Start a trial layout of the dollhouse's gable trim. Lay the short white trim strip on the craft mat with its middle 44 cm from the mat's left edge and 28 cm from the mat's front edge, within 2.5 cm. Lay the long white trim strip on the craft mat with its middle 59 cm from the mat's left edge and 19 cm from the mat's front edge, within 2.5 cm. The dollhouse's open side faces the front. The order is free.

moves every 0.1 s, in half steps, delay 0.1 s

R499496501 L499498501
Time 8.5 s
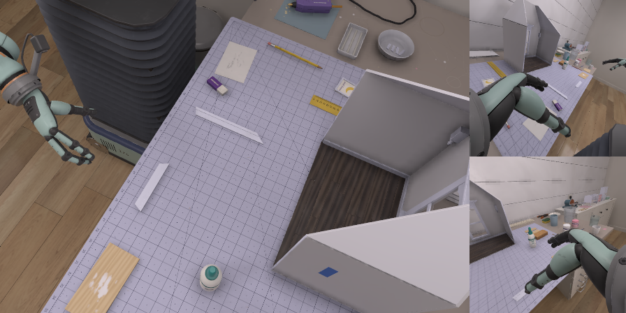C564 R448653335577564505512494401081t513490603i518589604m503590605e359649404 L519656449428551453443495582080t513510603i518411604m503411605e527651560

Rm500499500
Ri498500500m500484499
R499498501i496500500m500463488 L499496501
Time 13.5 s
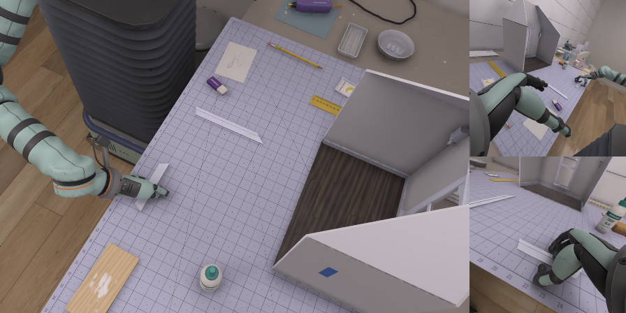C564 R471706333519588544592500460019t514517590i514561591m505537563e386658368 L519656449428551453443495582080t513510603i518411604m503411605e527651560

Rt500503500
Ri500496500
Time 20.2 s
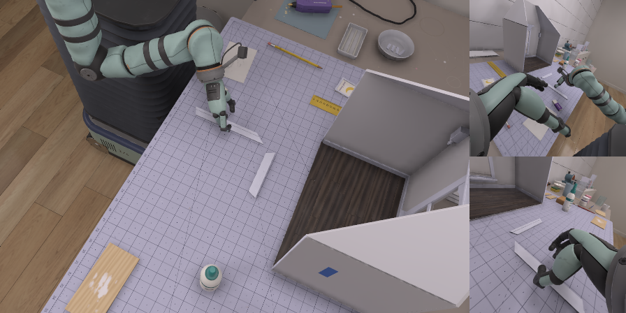C564 R516696375547588492483500401022t514515591i514563591m505537562e430686405 L519656449428551453443495582080t513510603i518411604m503411605e527651560

hold
hold
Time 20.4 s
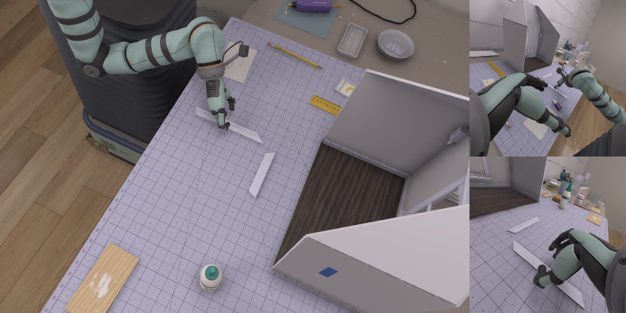C564 R515696375546588491480500402022t514515591i514563591m505537562e430686407 L519656449428551453443495582080t513510603i518411604m503411605e527651560

hold
hold
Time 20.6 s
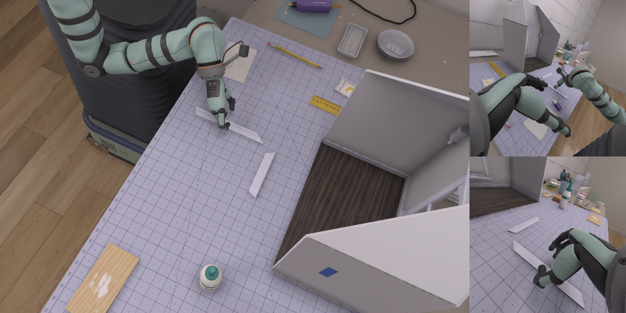C564 R515696375546588491480500402022t514515591i514563591m505537562e430686407 L519656449428551453443495582080t513510603i518411604m503411605e527651560

R499498499
R497500497
hold
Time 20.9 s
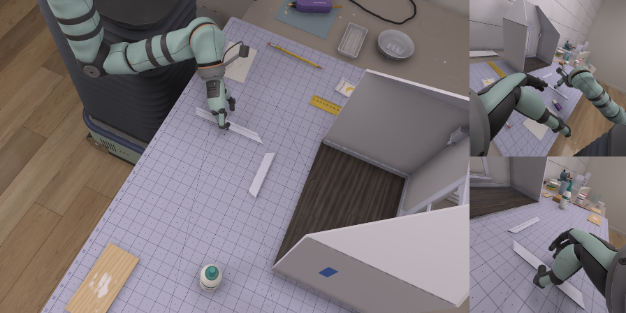C564 R515696375546588491480500402022t514515591i514563591m505537562e430686407 L519656449428551453443495582080t513510603i518411604m503411605e527651560

hold
hold
R499512501
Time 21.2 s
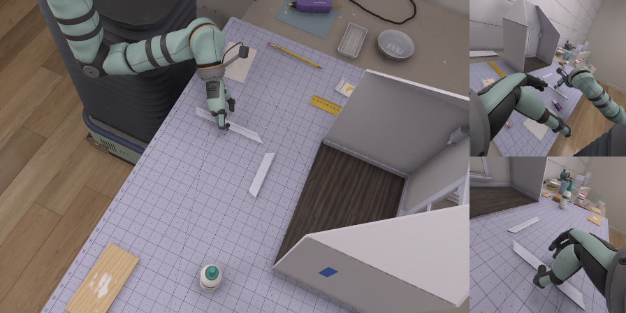C564 R515697375546588491480500402022t514515591i514563591m505537562e430686406 L519656449428551453443495582080t513510603i518411604m503411605e527651560

R497528503
R496534501
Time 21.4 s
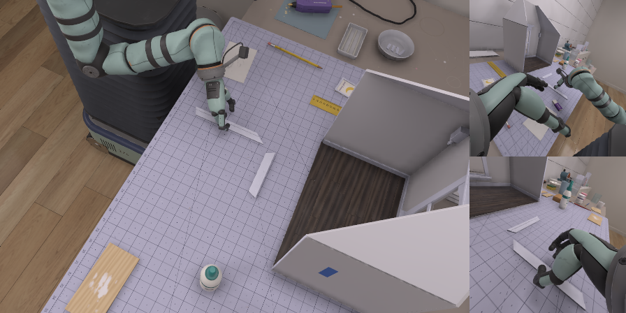C564 R515698375546588491480500402022t514515591i514563591m505537562e430686406 L519656449428551453443495582080t513510603i518411604m503411605e527651560

R497534500500502500500
R497524500
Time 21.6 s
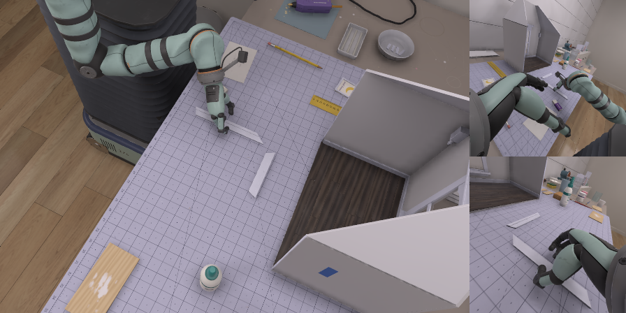C564 R515702375546588491480500402022t514515591i514563591m505537562e428686405 L519656449428551453443495582080t513510603i518411604m503411605e527651560

R499516501
hold
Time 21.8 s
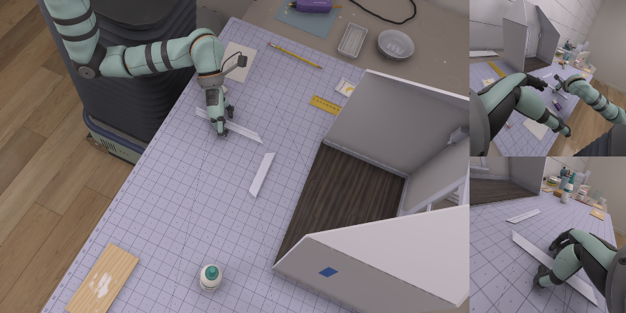C564 R515705375546588490479500402022t514515591i514563591m505537562e427686405 L519656449428551453443495582080t513510603i518411604m503411605e527651560

hold
hold
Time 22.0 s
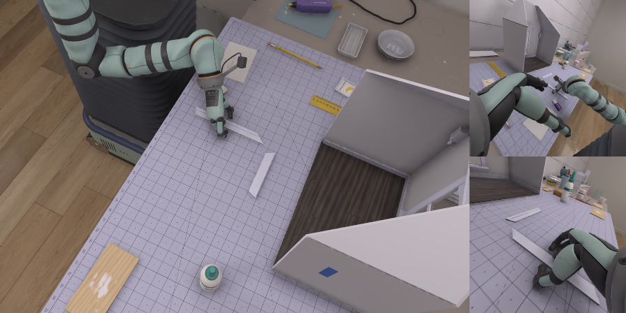C564 R515706375546588490479500402022t514516590i514563591m505537562e427686405 L519655449428551453443495582080t513510603i518411604m503411605e527651560

Rt500502501i500498501
Rt500505501i500496501
hold
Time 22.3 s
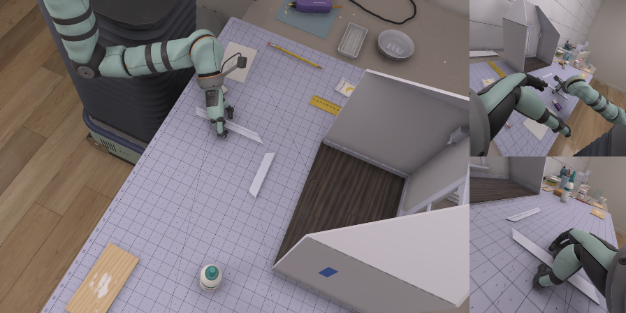C564 R515706375546588490479500402021t514516590i514563591m505537562e427686405 L519656449428551453443495582080t513510603i518411604m503411605e527651560

Rt500504500i500495500
Ri500495500
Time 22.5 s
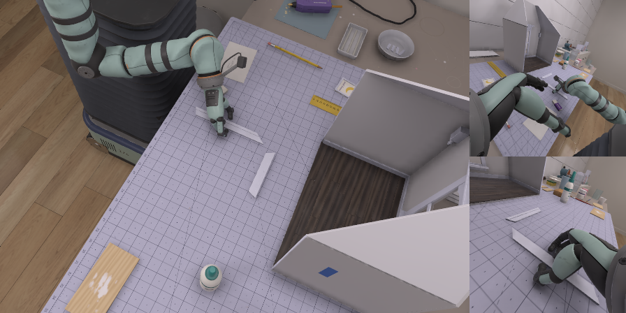C564 R515706376546588490479500402018t515518591i514560591m505537562e427686405 L519656449428551453443495582080t513510603i518411604m503411605e527651560

hold
Rt499503500i500496501
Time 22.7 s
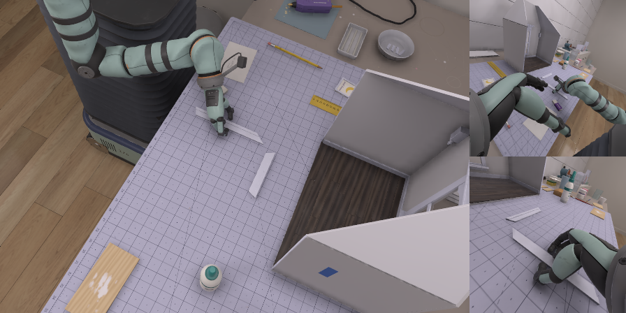C564 R515706376546588490479500402015t515519590i514557591m505537562e427686405 L519656449428551453443495582080t513510603i518411604m503411605e527651560

Ri500496500
Rt500504500i501495500
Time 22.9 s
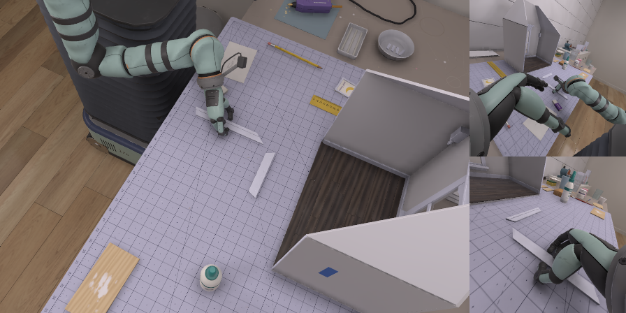C564 R515706375546588490479500402013t515520591i514556591m505537562e427686405 L519656449428551453443495582080t513510603i518411604m503411605e527651560

Rt500504500i501495500
Rt500503500i500499500
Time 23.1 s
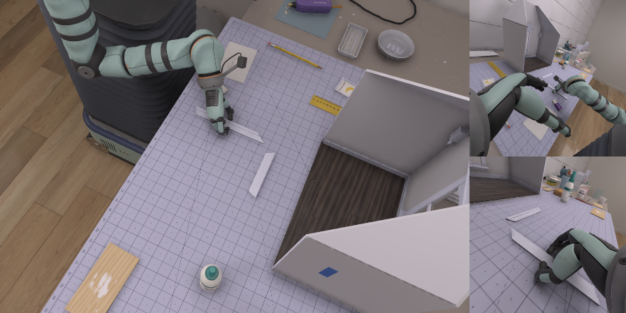C564 R515706376546588490479500402011t515522590i515553591m505537562e427686405 L519656449428551453443495582080t513510603i518411604m503411605e527651560

Rt499501499i500499499
Rt499503498i500497498m500500498
R499492499t499503499m500500497
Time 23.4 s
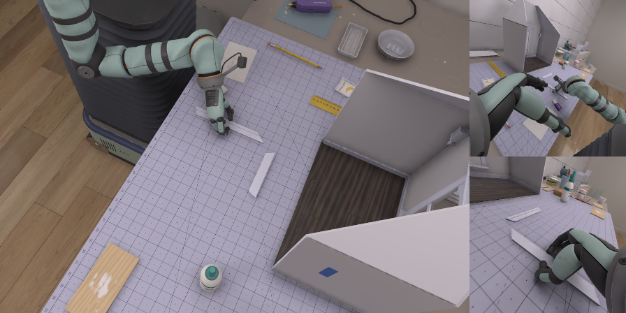C564 R515706376546588490479500402010t515522590i515553591m505537562e427686405 L519656449428551453443495582080t513510603i518411604m503411605e527651560

R499484499t499503499i500495499e505500493
R499476499t500504499i501494498m500500497
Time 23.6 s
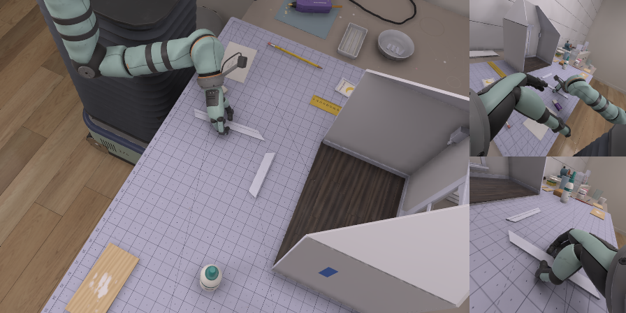C564 R515705375546588490479500402009t515523590i515553591m505537560e427686406 L519656449428551453443495582080t513510603i518411604m503411605e527651560

R497470500t500502499i501495499
R497470500i501496498m500500497
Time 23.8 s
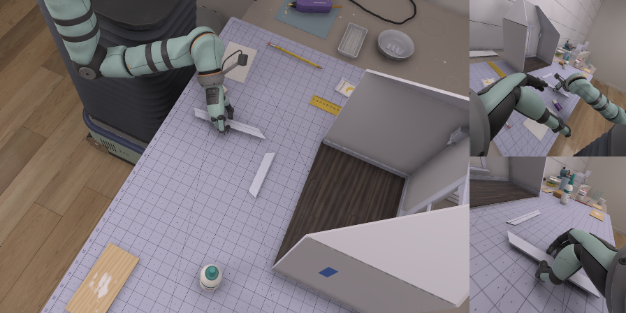C564 R515703375546588490479500402009t515523591i515553592m505537559e428686405 L519656449428551453443495582080t513510603i518411604m503411605e527651560

R497474500
R499482501
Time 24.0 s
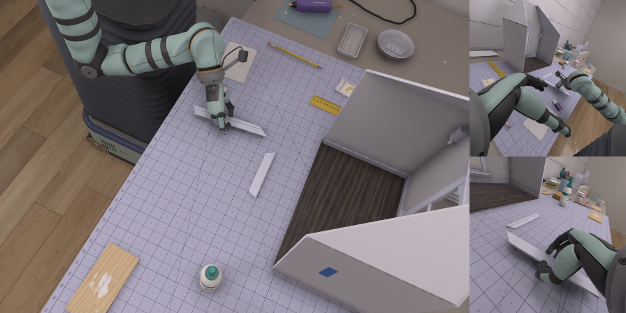C564 R515700375546588490479500402009t515523591i515553592m505537557e429686406 L519655449428551453443495582080t513510603i518411604m503411605e527651560

hold
hold
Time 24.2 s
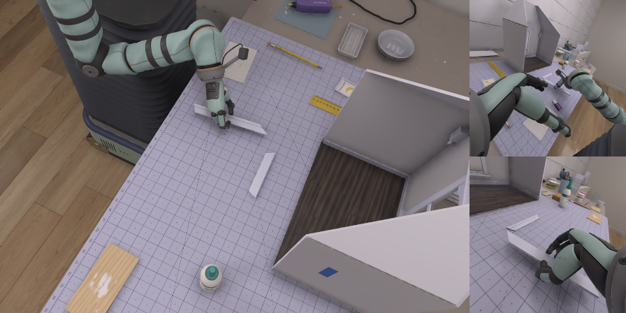C564 R515698375546588491479500402009t515523591i515553592m505537556e430686407 L519656449428551453443495582080t513510603i518411604m503411605e527651560

hold
R495494483
R488490463e494496470
